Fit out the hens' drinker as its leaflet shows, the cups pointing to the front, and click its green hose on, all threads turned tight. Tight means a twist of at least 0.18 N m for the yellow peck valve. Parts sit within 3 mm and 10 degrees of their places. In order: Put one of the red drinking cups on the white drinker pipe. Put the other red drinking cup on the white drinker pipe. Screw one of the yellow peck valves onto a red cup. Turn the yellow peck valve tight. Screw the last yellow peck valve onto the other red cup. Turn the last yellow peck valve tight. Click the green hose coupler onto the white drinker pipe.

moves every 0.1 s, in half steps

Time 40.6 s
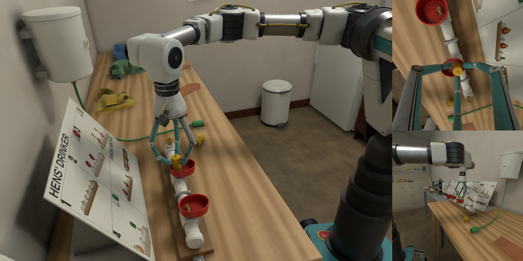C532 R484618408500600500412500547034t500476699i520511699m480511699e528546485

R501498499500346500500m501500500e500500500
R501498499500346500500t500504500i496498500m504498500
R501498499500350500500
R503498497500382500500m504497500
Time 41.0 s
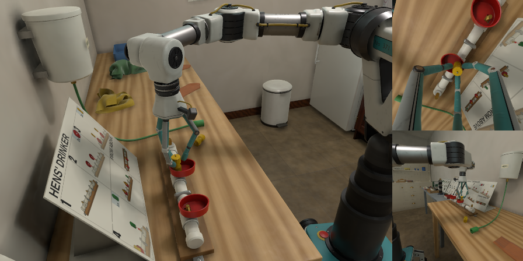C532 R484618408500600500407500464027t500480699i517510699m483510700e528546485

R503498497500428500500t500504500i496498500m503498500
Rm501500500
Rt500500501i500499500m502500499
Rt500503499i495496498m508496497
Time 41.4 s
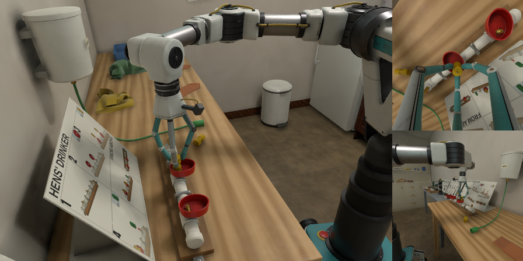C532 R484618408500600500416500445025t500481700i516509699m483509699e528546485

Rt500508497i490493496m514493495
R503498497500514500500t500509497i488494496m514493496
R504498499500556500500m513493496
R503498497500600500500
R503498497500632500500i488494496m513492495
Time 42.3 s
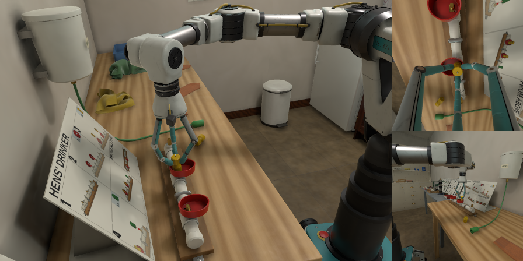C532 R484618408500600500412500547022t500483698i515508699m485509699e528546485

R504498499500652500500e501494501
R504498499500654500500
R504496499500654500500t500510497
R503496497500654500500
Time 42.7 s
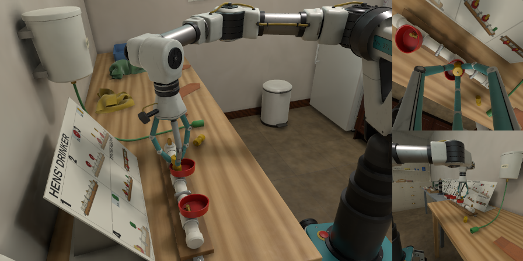C532 R484618408500600500477500597022t500483698i515508699m485509699e528545485

R503498497500652500500
R503498497500652500500
R503498497500652500500i482493494
R503496497500654500500
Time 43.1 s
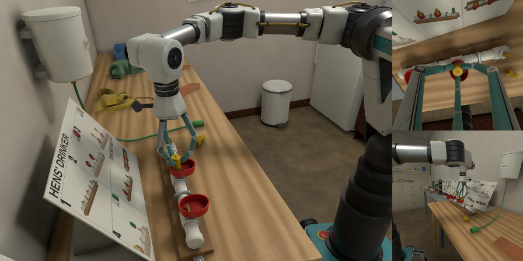C532 R484618408500600500558500581022t500483698i515508699m485509699e528544485

R503496497500654500500
R503498497501654501500
R503498497501652501500e500492497
R503498497500652500500
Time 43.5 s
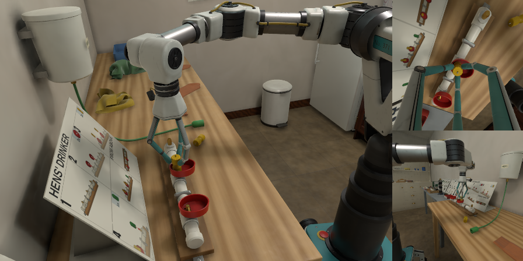C532 R484618408500600500600500509022t500483698i515508699m485509699e529544485

R503496497500652500500
R503496497500654500500
R503498497500654500500
R503498497500654500500
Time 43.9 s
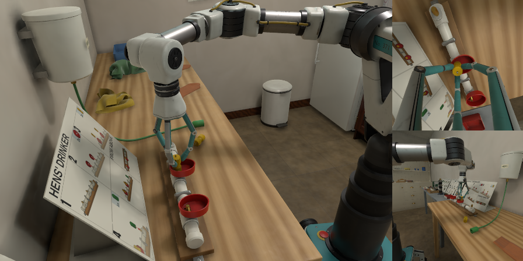C532 R484619408500600500572500431022t500482698i515508699m485508699e529542485

R503498497500652500500t500508498i488496496m511493496
R503498497500652500500t500502499i497499499m503498499
R501498499501624501500t500499500i501500500m500501500
R501498499500540500500t500499500i502501500m499501500
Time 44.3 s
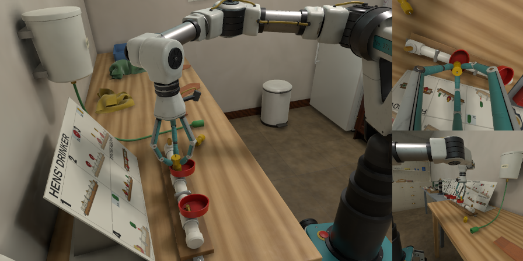C532 R484619408500600500498500400024t500481699i516508699m484509699e529542485

R501498499500450500500t500499500i502502500m499501500e499498496
R501498499500388500500t500498500i502502500m498500500
R501498499500360500500t500497500m498501500
R503498497500352500500t500498500i502502500m497501500
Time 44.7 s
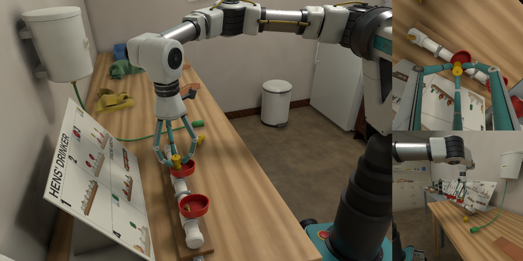C532 R484618408500600500538500407030t500478699i518510699m482510699e529541485

R503498500500348500500i502502500m498502500
R501498499500348500500t500499500
R503496500500346500500
R503496497500348500500t500499501
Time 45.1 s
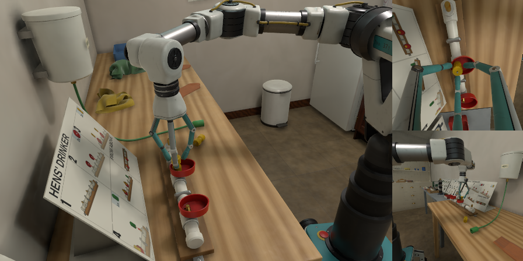C532 R484619408500600500595500467034t500477699i520512699m480512699e529543485

R503498497500348500500
R501498499500348500500
R501498499500346500500
R501498499499346501500
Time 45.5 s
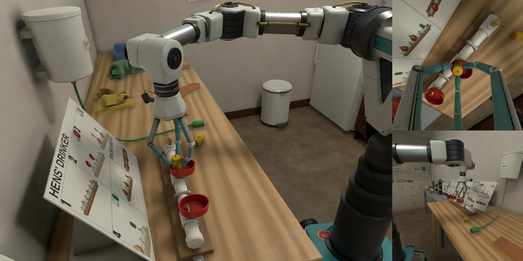C532 R484618408501600500587499550034t500476700i520512699m480512699e528544485

R503498497499348501500
R503498500500348500500
R503498500500348500500
R501498499500346500500
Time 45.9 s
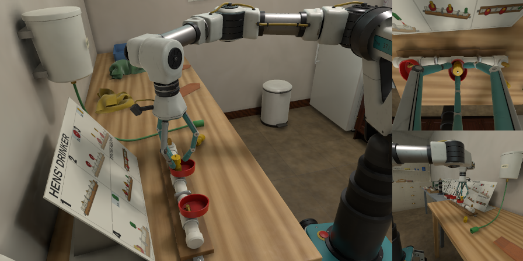C532 R484619408500600500519500598034t500476700i520512699m480512699e528545485

R501498499500346500500
R501496499500348500500
R503498497500348500500e500500500
R503498497500348500500
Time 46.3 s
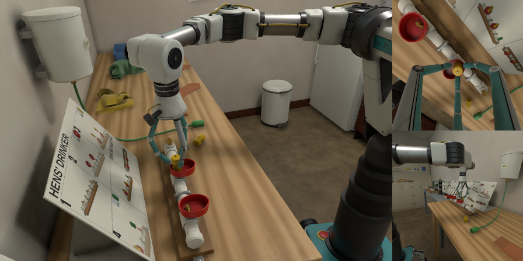C532 R484618408500600500439500579034t500476700i520512699m480512699e528546485

R503498497500348500500
R501496499500348500500
R501496499500346500500t500505500i497498500m503498500
R501498499500346500500t500506500i496498500m504497500
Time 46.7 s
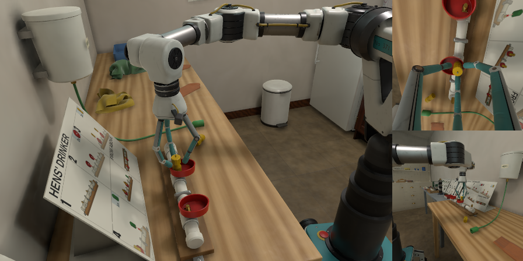C532 R484618408500600500400500506033t500477700i520511699m480512699e528546485

R503498497500360500500t500506500i496498500m504497500
R503498497500404500500t500504500i496498500m504498500
Rt500504499i496498499m505498499
Rt500509496i490494496m512494495
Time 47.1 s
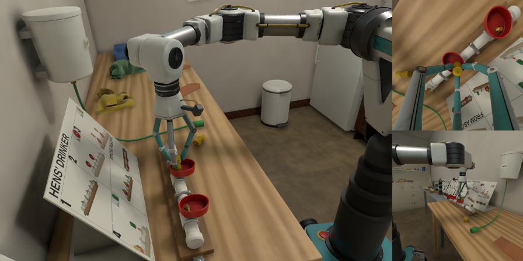C532 R484618408500600500415500447024t500482700i515510699m483509700e528546485

Rt500513495i487491494m517492493
Rt500509497i491493497m513494496
Rm512495496
R503498497500534500500
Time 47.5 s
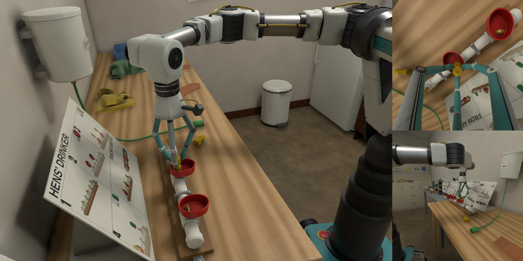C532 R484618408500600500416500446022t500483699i514509699m484509699e528547485

R503498497500580500500
R503498497500620500500
R503498497500640500500t500511497i488493495m513492495
R503498497500648500500t500512496i485492494m515491494
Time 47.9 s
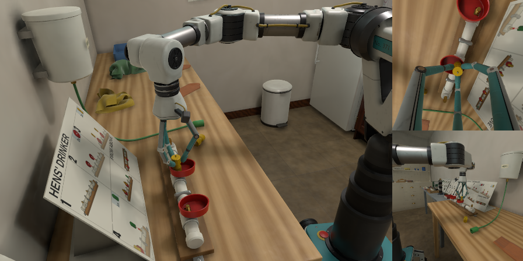C532 R484619408500600500400500506022t500483699i515508699m485509699e528546485

R503498497500652500500t500513496i484492494m516490494e500494497
R503498497500654500500
R501498499500654500500t500512496
R501498499500652500500
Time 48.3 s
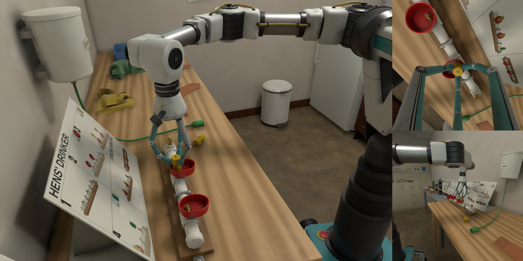C532 R484619408500600500439500579022t500484699i515509699m485509699e528545485

R501498499500652500500
R501498499500652500500
R501498499500654500500
R504498499500654500500
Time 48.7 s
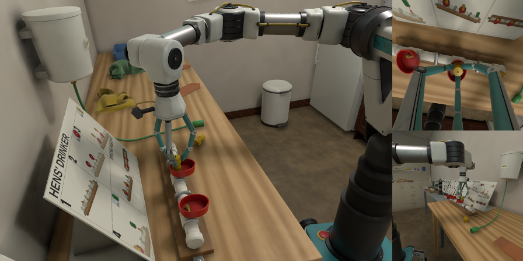C532 R484619408500600500520500598022t500484699i515509699m485509699e528545485

R504498499500654500500
R504498499501652499500
R503498497501652499500i483493494m514489494e499490493
R503498497501652499500
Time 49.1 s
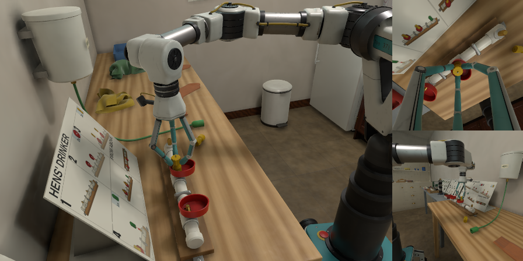C532 R484619408500600500587500550022t500483699i516508699m485509699e529544485

R503498497501652501500
R504498499501652501500
R504498499501654501500
R503498497500654500500
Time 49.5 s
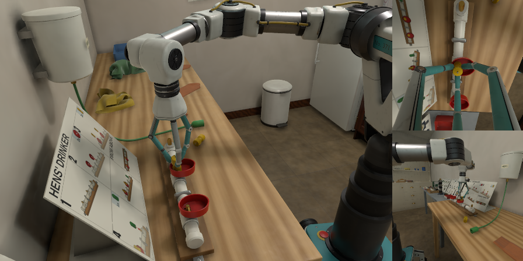C532 R484619408500600500594500467022t500483699i515508699m485508699e529543485

R503496497500654500500
R503496497500652500500
R503498497500652500500t500511497i485494495m514491495
R503498497500652500500t500505499i493497498m506496498
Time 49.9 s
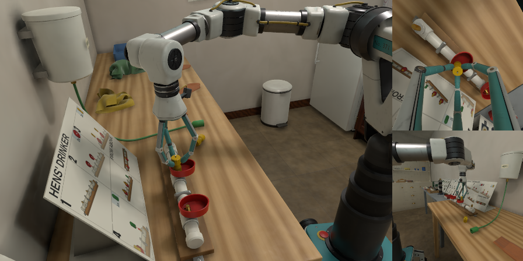C532 R484619408500600500537500407022t500483699i515508699m485508699e529542485

R503498497500650500500t500499500i501500500m500501500
R503498497500586500500i501501500m499501500
R503498497500494500500t500499500i501501500m499501500
R501498499500412500500t500499500i502502500m498500500
